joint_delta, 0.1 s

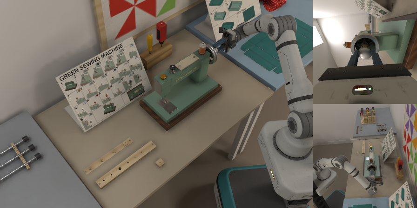R joints 84 57 79 68 110 -49, 312 -506 976, 82 58 0, -1 1 -100, 39. Torso joints 458. Base. Camera 722 653 2079, -6 -61 -79, -100 10 0

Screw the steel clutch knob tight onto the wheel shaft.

R496497506503497498462 B500500500
